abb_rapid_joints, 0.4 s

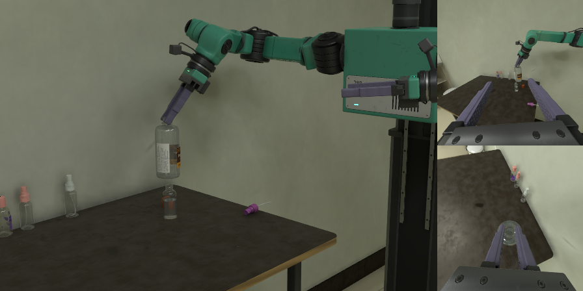R joints 69 93 -57 109 -110 74 43, 475 -403 250, 53 -25 -81, -43 -90 0, 22. L joints -16 27 14 144 -85 61 -44, 334 33 342, 42 -90 -9, -91 -42 -2, 80. Torso joints 670. Camera 1397 722 523, -68 -70 -23, -71 70 -2
T_ROB_R: MoveAbsJ [68.7,92.6,-56.8,108.5,-109.6,74.0,43.2], vmax, fine, tool0;
T_ROB_R: g_MoveTo 22.4;
T_ROB_L: MoveAbsJ [-16.3,26.8,13.8,143.7,-85.1,60.7,-44.3], vmax, fine, tool0;
T_ROB_L: g_MoveTo 80.0;
Set_torso [670.4];

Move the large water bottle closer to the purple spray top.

T_ROB_R: MoveAbsJ [66.7,90.6,-56.5,124.6,-115.1,79.8,60.5], vmax, fine, tool0;
T_ROB_R: g_MoveTo 14.2;
